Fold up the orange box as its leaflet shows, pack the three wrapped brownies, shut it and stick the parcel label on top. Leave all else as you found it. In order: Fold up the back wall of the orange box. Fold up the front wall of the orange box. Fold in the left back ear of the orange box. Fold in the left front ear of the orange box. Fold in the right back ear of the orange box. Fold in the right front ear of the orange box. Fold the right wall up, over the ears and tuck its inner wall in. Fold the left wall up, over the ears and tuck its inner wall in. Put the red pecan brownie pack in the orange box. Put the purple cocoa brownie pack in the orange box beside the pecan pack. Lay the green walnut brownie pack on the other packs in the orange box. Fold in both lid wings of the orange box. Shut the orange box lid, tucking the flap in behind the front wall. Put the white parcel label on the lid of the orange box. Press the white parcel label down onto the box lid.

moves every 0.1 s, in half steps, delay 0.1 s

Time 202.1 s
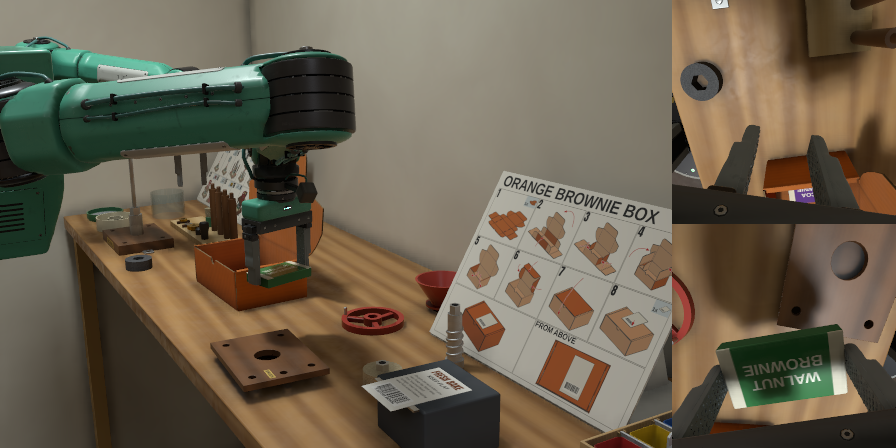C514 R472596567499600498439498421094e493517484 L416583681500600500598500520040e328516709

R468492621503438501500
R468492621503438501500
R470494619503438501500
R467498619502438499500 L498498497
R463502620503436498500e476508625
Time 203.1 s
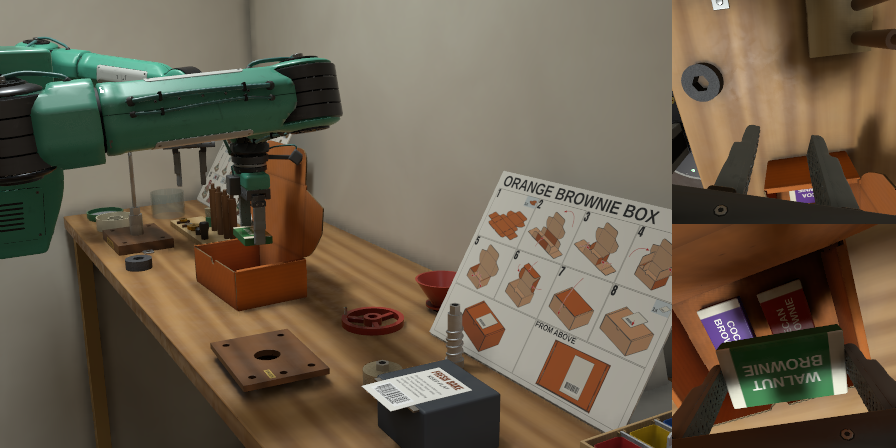C514 R455598629499600499543500410094e484524545 L416583681500600500598500520040e328516709

R496510515
R502500499502498499500
hold
hold
hold
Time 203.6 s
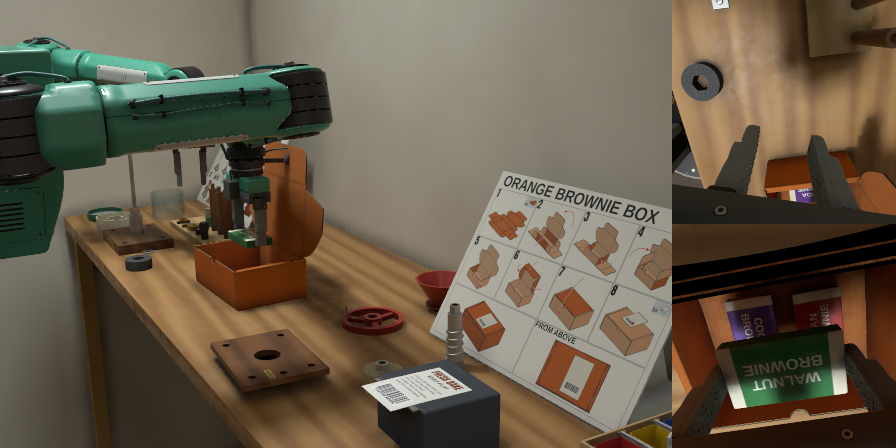C514 R454600633500600499551500414094e482525547 L416583681500600500598500520040e328516709

hold
R501498494 L501498494
R502498492
hold
hold
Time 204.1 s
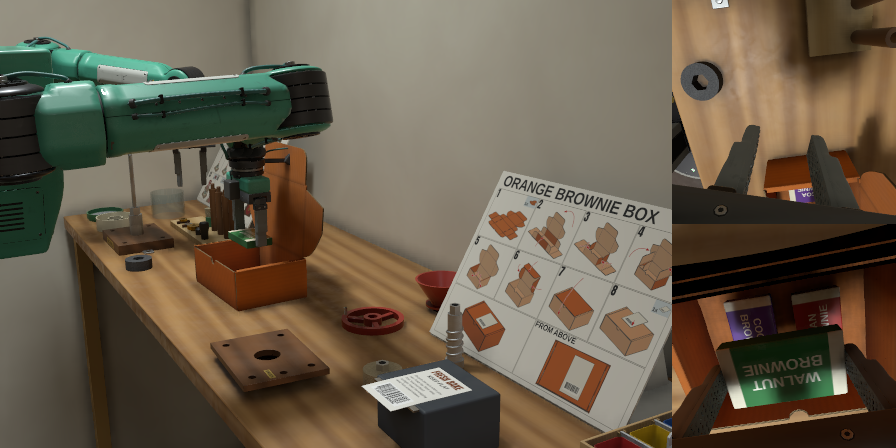C514 R454600632500600499550500414094e483525547 L416583681500600500598500520040e329516709

R499498498
R499500498
R499514498
R498534497
R498552497503500501500
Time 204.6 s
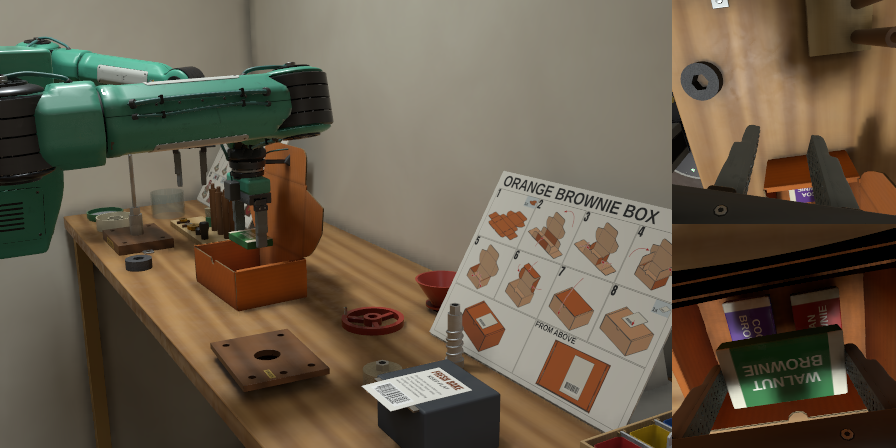C514 R454602633500600499550499414094e483526547 L416583681500600500598500520040e328516709

R499560498
R498560497
R498552497
R498538497
R498524497500500500510
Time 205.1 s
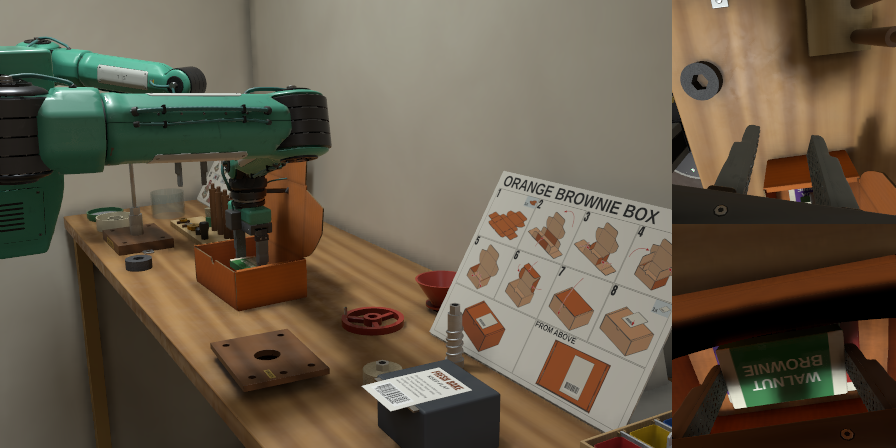C514 R454618633500600500550501414094e482536548 L416583681500600500598500520040e329516709

R498512497
hold
hold
hold
hold
R498462497501500497500 L510492493500496500500
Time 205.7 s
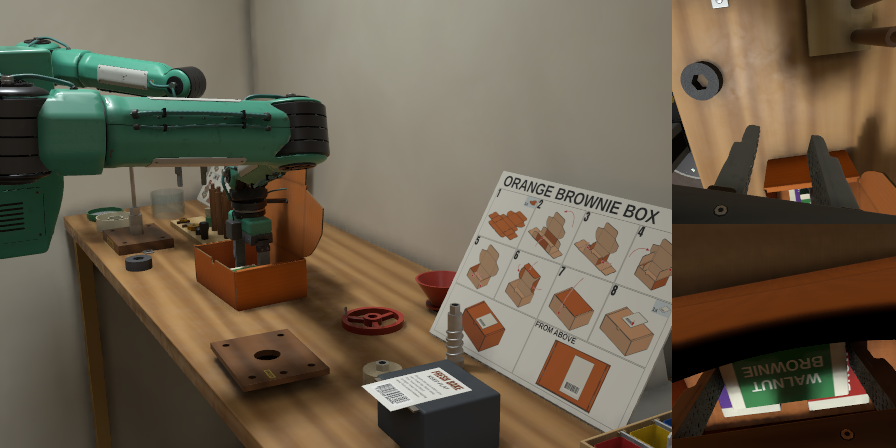C514 R454620633499600500550500414104e482537548 L416583681500600500598500520040e329516709

R498426494502502496497 L521486488499492498500
R500396486503510498500 L528480484499490498500
R502392474503520501497e514432474 L531478481497490499500
R511402459503540501500e520438455 L535476481496488498500
R518422444504556502497e524456440 L535476481496488498503
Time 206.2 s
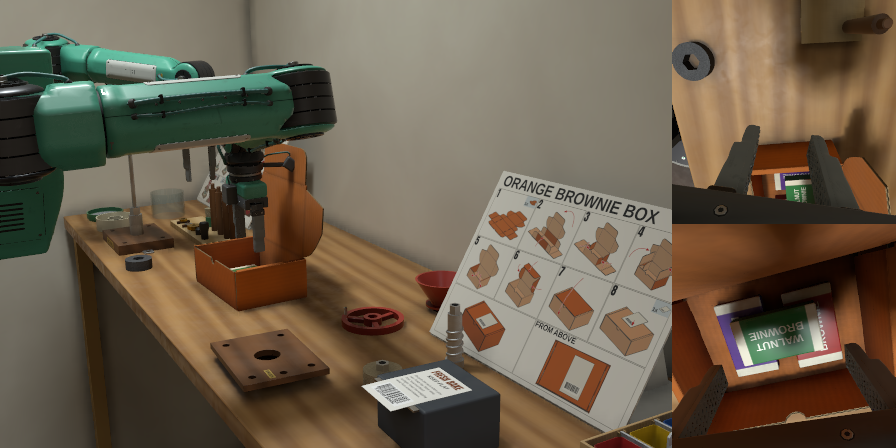C514 R454597628502600503536502407098e485522542 L423579678501600498596500529040e336513709

R522438437503564505500e524464433 L535476481497488499500
R524442435502566506497 L534478482497488499500
R523444438500566507500 L534478482497488499500
R523444441500566507497 L534478482496488498500
R527444443500566507500 L535478484496488498500
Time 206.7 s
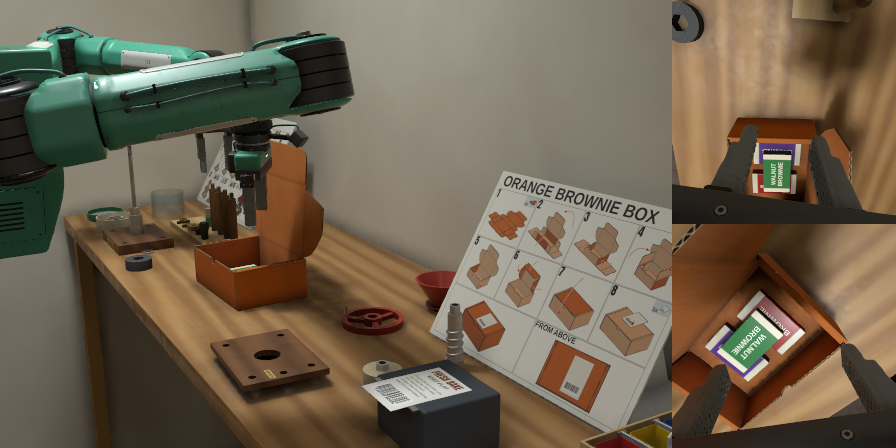C514 R460583614500600505484504401089e490514527 L432574674501600495592501538043e343510708

R532448447500566507497 L535480484497488499500
R547452463501566509500 L537484487497488499500
R563460482500566510497e501480463 L541488489497490499500
R578466498498564508500 L541498496497492499500
R585476508497560507497 L537506501497494499500
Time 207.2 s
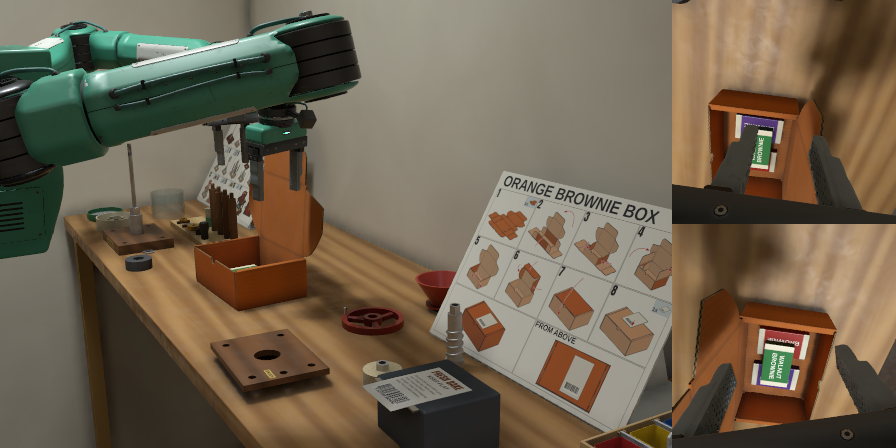C514 R472571605496600507430502428083e492508511 L442570671502600492588502547043e352508707

R575498514499542506500 L528512505e532500493
R558516518499524503497 L521510505500498500500
R531516510
R509506503500502500497
L496498498
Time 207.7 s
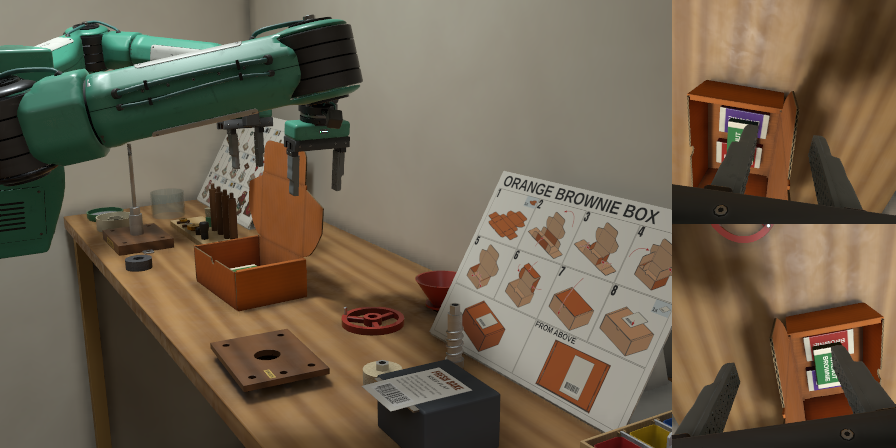C514 R487572608494600507414498450074e492509512 L448573673502600491587502550043e358508705

R496496498500500500497
hold
R499498498500500500497
hold
R498498497502500499497
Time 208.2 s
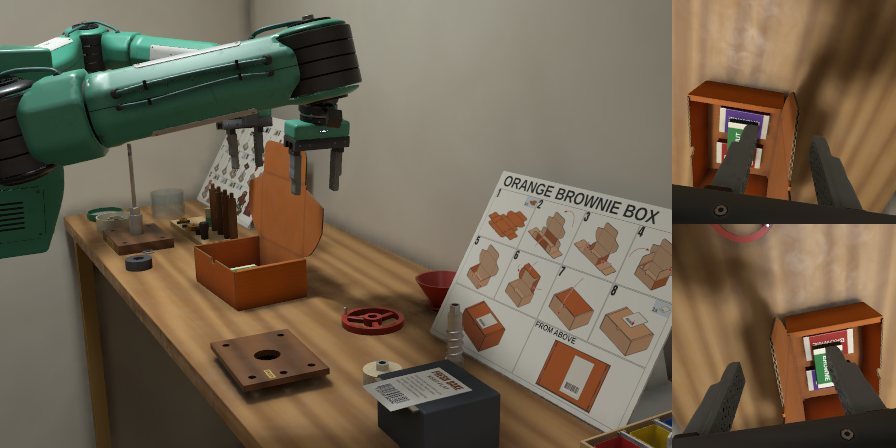C514 R487572609494600507413498450068e492509512 L448573673502600492587502550043e358508705

hold
R499498496500498500497
hold
R499500498500500500497
hold
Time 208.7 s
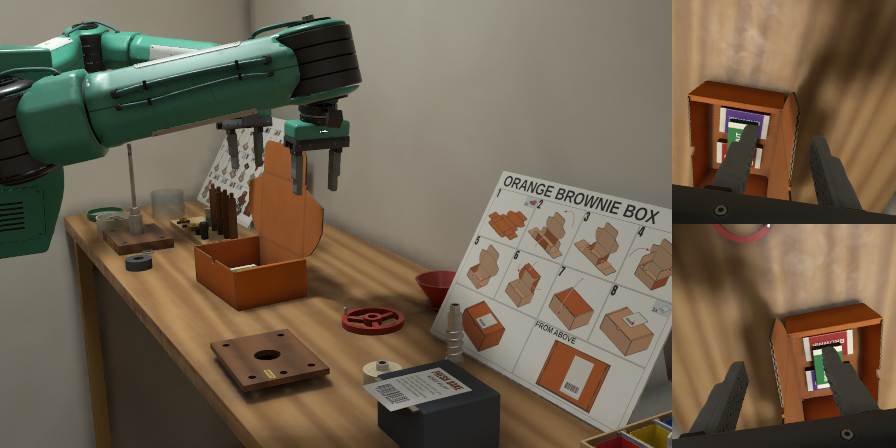C514 R487572608494600507414498449059e492509512 L448573673502600492587502550043e358508705

R498498497500500500497
hold
R499498498500500500497
R499498498
R499498498500500500497
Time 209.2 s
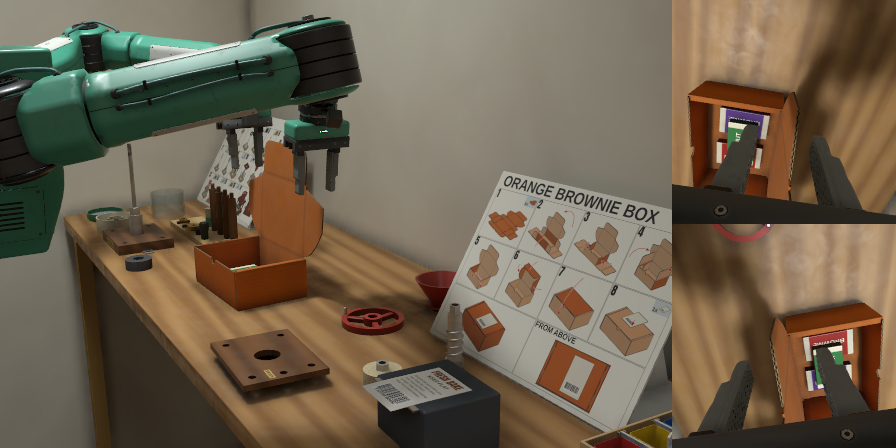C514 R487572609494600507414498449053e492509512 L448573673502600492587502550043e358508705

hold
R498498497502500499496 L498498497502500499496
R498518497500498500500 L503518501500502500500
R499546496500494500496 L509546503500506500496
R499560498500492500500 L509560503500506500500
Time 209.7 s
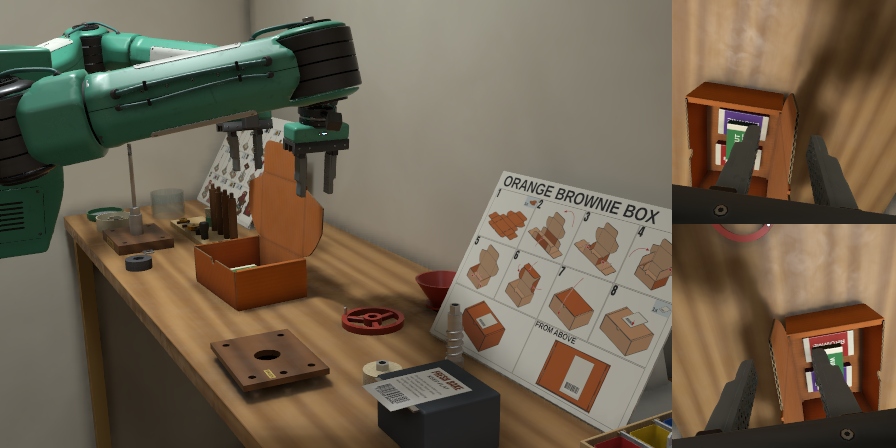C514 R487574608494600507414498449042e492510512 L448575673502600492587502549035e358509705

R497554499500496500496 L506554498500504500496
R494534499 L501536494
R496518498500500500496 L498518494501500497496
R498506497 L497504495
R498500497502500499496 L498500497500500500496
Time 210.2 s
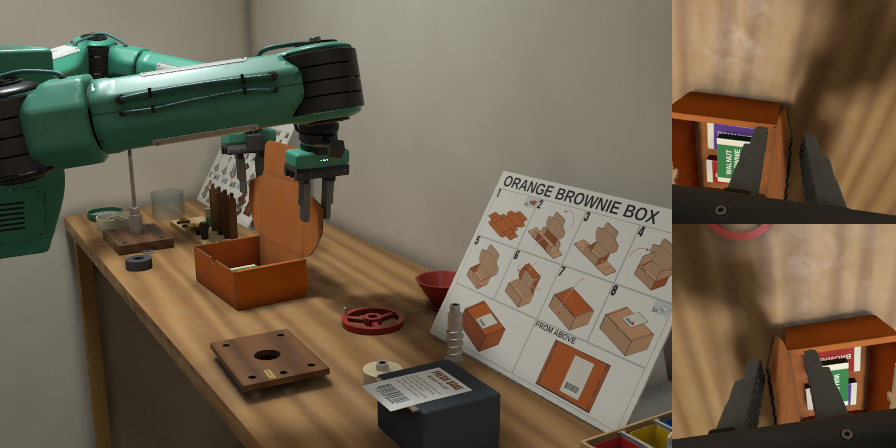C514 R487585609493600506416498446034e493516514 L449586673503600491588501547027e361514706

hold
R501498497500500500496 L501498497500500500496
hold
R499498498500500500496 L499498498500500500496
hold
